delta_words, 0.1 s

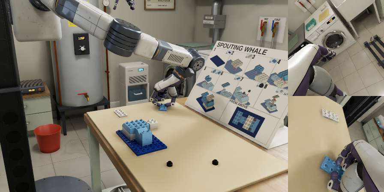R 77 377 1001, -3 100 1, -100 -3 7, 7, tips 18 30 106, 18 62 108, 6 43 71, -10 40 63, -21 39 57. L -117 -10 1642, 0 100 0, -89 0 -45, 96, tips 15 12 123, 21 -106 124, 4 -106 125, -13 -107 122, -28 -104 102. Base. Camera 390, 0 31 95, 100 0 0

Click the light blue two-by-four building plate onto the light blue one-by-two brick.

R right 0 close 7t500506498i501492497m500500498r500500498l501500498 B500500500
